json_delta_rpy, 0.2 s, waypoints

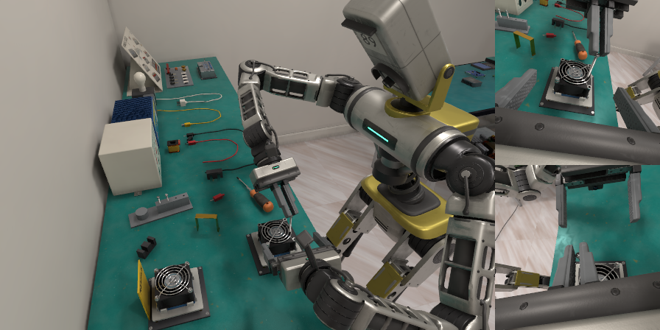R 373 45 158, -5 83 -56, 100 6 0, 8. L 408 119 137, -11 -92 -37, -99 13 0, 110. Base. Camera 649 517 694, -28 -76 -59, -93 37 -3

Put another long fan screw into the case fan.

{"right": {"position": {"x": -8.4, "y": 9.3, "z": -13.0}, "rotation": {"roll": 0.0, "pitch": 0.5, "yaw": 1.0}, "grip": 0.00}, "left": {"position": {"x": 0.1, "y": -0.1, "z": 0.2}}}
